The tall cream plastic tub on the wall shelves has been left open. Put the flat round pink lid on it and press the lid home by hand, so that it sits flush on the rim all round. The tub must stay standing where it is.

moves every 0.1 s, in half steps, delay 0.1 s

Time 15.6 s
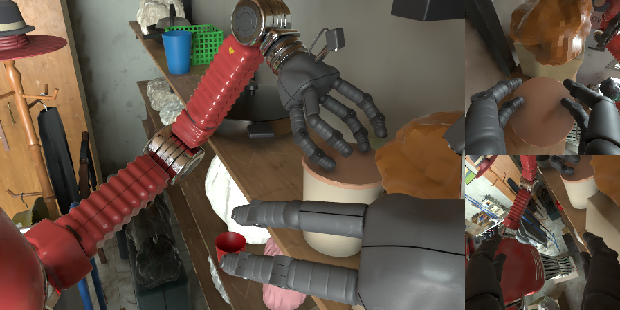C529 R517554299464565567590542507126t518426647i518574647m482574647r482426647e540585216 L540559360553559439424500435066t518541647i518459647m482459648r482541647e467592413

L497496497m500499499r500501500
L496494498
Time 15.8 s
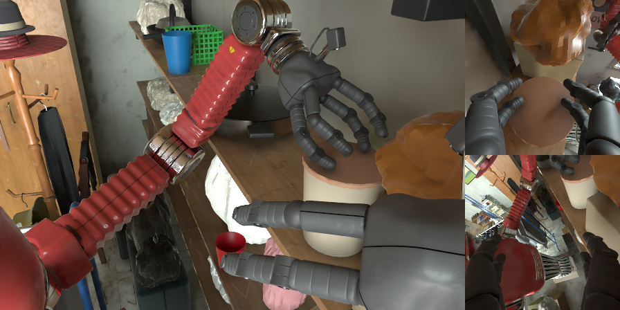C529 R517554299464565567590542507126t518426647i518574647m482574647r482426647e540585216 L540559360553559439424500435066t518541647i518459647m482459647r482541647e467592413

L499492499
L499488499m500501500
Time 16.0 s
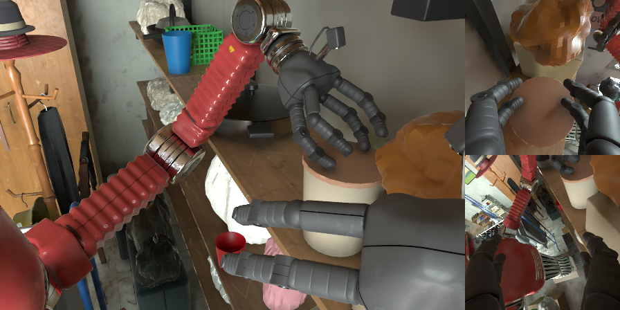C529 R517554299464565567590542507126t518426647i518574647m482574647r482426647e540585216 L540558360553559439424500435066t518541647i518459647m482458647r482541647e467592413

L494486500t500502500i500498500m500499500r500502499
L483486511t500505500i500494500m500495500r500505499
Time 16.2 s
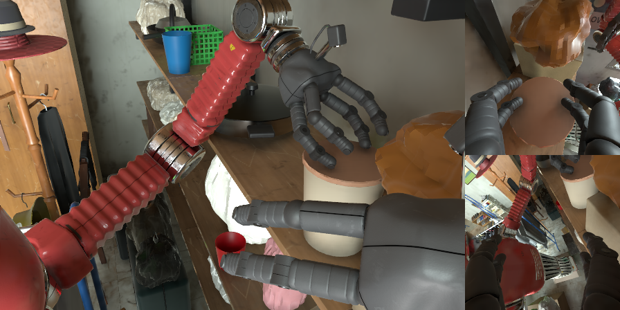C529 R517554299464565567590542507126t518426647i518574647m482574647r482426647e540585216 L540558360552559439424500435066t518541647i518459647m482458647r482541647e468591412

L465486522500498500500t500509500i500491500m500492500r500508499
L438486531500492500500t500511500i500489500m500489500r500511500
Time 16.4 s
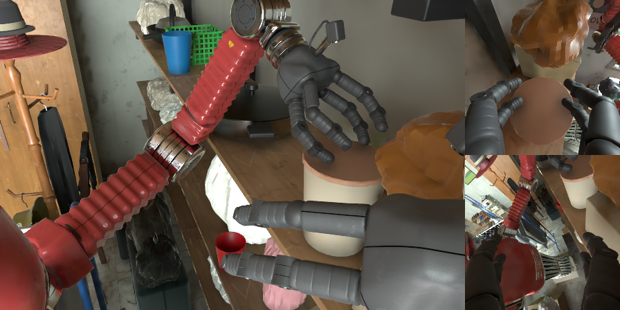C529 R517554299464565567590542507126t518426647i518574647m482574647r482426647e540585216 L539556360553559439424500435069t518543647i518457647m482457647r482543647e467590413

L414486532500486500500t500511500i500488500m500488500r500512500
L402488521500482500500t500511500i500488500m500488500r500512500
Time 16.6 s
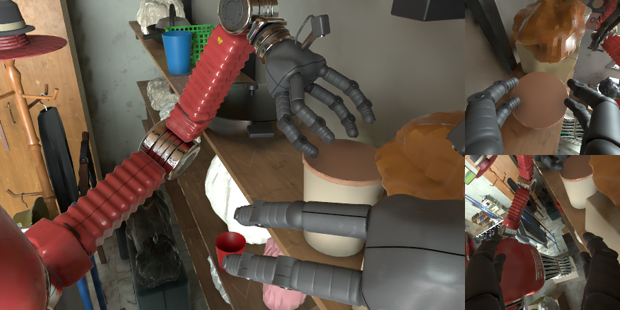C529 R518554299464565567590542507126t518426647i518574647m482574647r482426647e540585216 L533555364554559440426500433082t518549647i518451647m482451647r482548647e463590416

L399492510500480500500t500512500i500488500m500488500r500512500
L407496503500482500500t500510500i500489500m500489500r500512500
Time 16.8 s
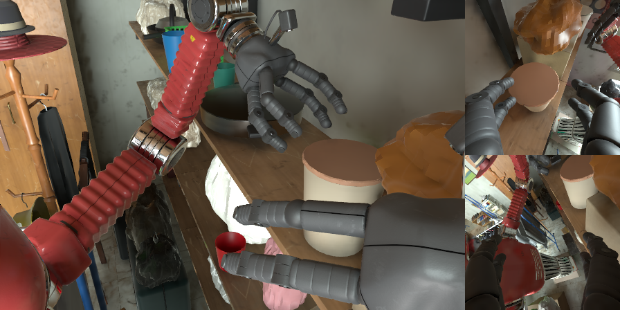C529 R517554299464565567590542507126t518426647i518574647m482574647r482426647e540585216 L520554367560559445432500427099t518558647i518442647m482442647r482558647e452591422

L419496499500484500500t500509500i500489500m500489500r500512500
L439496497500488500500t500509501i500489500m500489500r500511500
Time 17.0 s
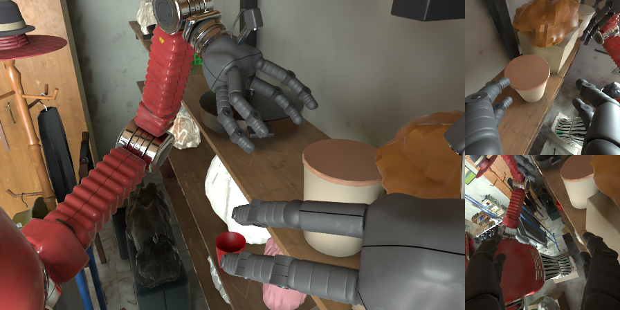C529 R517554299464565567590542507126t518426647i518574647m482574647r482426647e540585216 L511554368564558450438500422113t518565647i518435647m482435647r482565647e446592425

L456498497500490500500
L479500498t500505500r500503500
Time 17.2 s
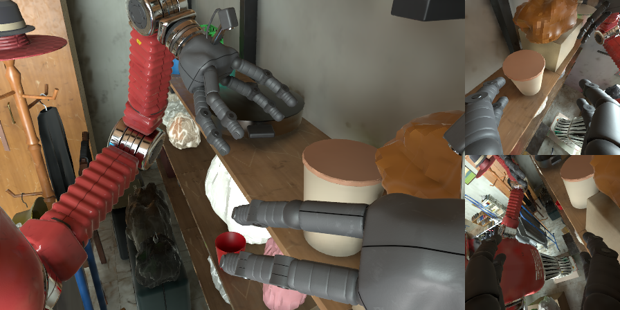C529 R517554299464565567590542507126t518426647i518574647m482574647r482426647e540585216 L506553367566558452441501420123t518569647i518430647m482430647r482571647e444592425

Lt500502499
hold
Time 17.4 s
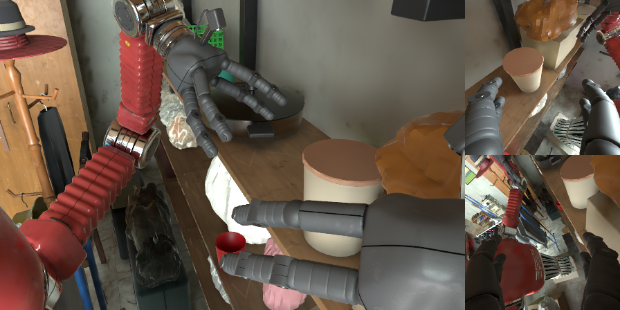C529 R517554299464565567590542507126t518426647i518574647m482574647r482426647e540585216 L503554367567558454443501418126t518573648i518426647m482426647r482574647e442592426

hold
hold
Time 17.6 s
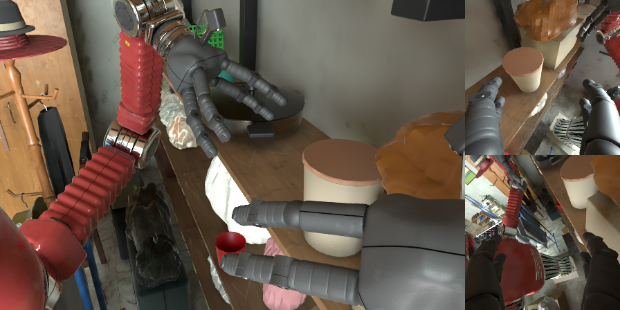C529 R517554299464565567590542507126t518426647i518574647m482574647r482426647e540585216 L504554367567558453442500418126t518573647i518426647m482426647r482574647e442592426

hold
hold
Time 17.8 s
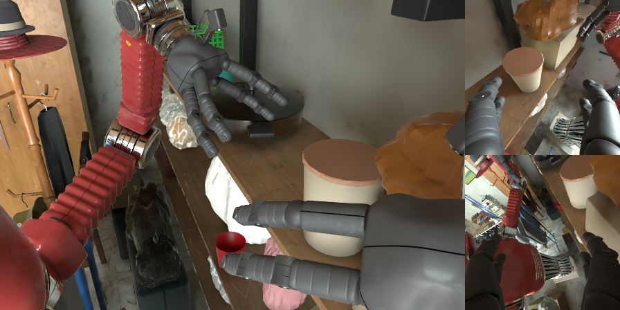C529 R517554299464565567590542507126t518426647i518574647m482574647r482426647e540585216 L504554367566558453442500418126t518574647i518426647m482426647r482574647e442591426

hold
hold
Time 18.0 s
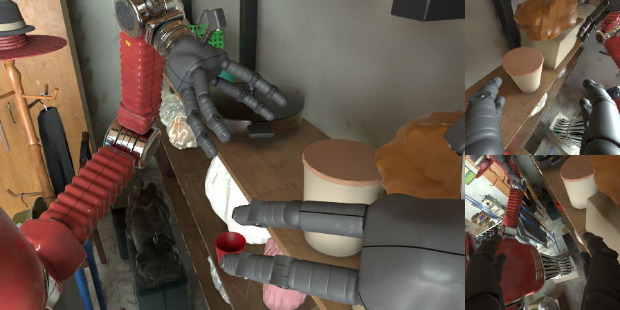C529 R517554299464565567590542507126t518426647i518574647m482574647r482426647e540585216 L504554367566558453442500418126t518574647i518426647m482426647r482574647e442591426

hold
hold
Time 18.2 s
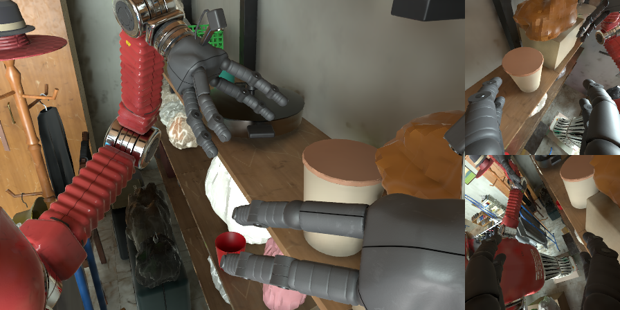C529 R517554299464565567590542507126t518426647i518574647m482574647r482426647e540585216 L504554367566558453442500418126t518574647i518426647m482426647r482574647e442591426

hold
hold
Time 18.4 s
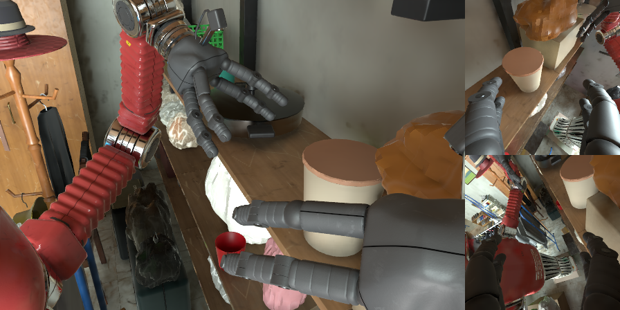C529 R517554299464565567590542507126t518426647i518574647m482574647r482426647e540585216 L504554367566558453442500418126t518574647i518426647m482426647r482574647e442591426

hold
hold
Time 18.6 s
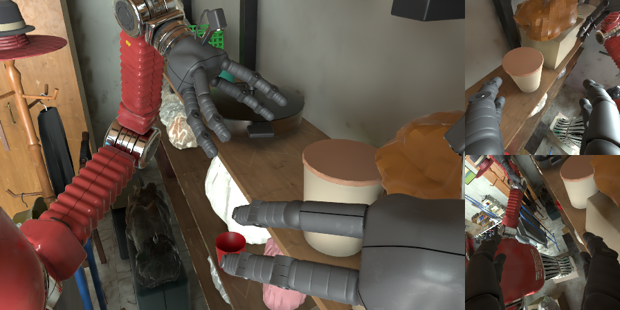C529 R517554299464565567590542507126t518426647i518574647m482574647r482426647e540585216 L504554367566558453442500418126t518574647i518426647m482426647r482574647e442591426

done
